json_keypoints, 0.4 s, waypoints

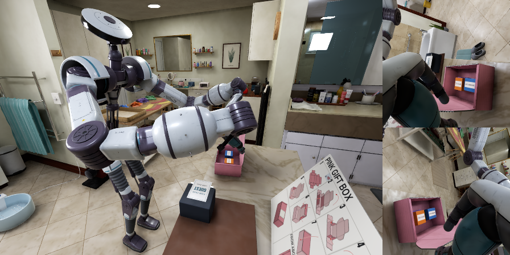R 776 -150 227, 35 45 -82, -72 69 7, 17, tips 21 32 153, 23 84 155, 9 54 93. L 736 233 209, 49 -30 -82, 55 84 2, 17, tips 21 -32 153, 23 -84 155, 9 -54 93. Base. Camera 835 -812 585, -34 86 -38, 93 36 -3
{"right": {"points": [733.4, -203.1, 325.8, 789.0, -162.4, 225.8, 762.8, -136.9, 228.3], "thumb": [21.5, 32.1, 153.0], "index": [22.6, 84.4, 154.9], "middle": [8.6, 54.0, 92.9]}, "left": {"points": [677.7, 269.2, 307.3, 746.2, 248.4, 209.3, 726.0, 217.5, 208.7], "thumb": [21.4, -31.6, 153.4], "index": [23.2, -83.7, 154.6], "middle": [8.8, -54.1, 92.7]}, "base": [0.0, 0.0, 0.000]}

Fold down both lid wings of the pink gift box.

{"right": {"points": [760.5, -167.5, 304.0, 813.3, -118.8, 206.2, 782.6, -99.0, 206.3], "thumb": [21.6, 31.8, 153.1], "index": [23.2, 84.7, 154.7], "middle": [8.6, 54.0, 93.1]}, "left": {"points": [681.1, 252.9, 296.8, 749.8, 231.4, 198.9, 729.3, 200.2, 198.5], "thumb": [21.6, -31.2, 153.4], "index": [23.1, -83.1, 154.6], "middle": [8.8, -54.3, 93.1]}, "base": [-0.1, 0.2, 0.000]}
